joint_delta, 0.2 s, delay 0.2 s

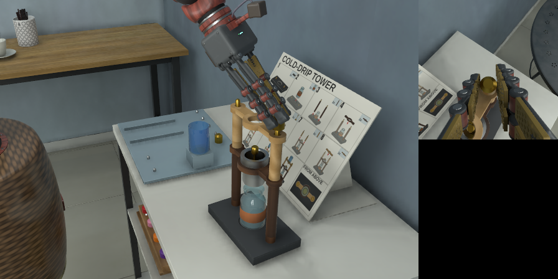R joints 24 5 24 110 -72 23 -80, 548 -346 324, 32 -55 -77, -87 -50 -1, 22. Torso joints 251. Base. Camera 83 -908 664, 44 76 -48, 86 -51 -2

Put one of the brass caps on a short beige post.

R504497523493466487533511 B500500500
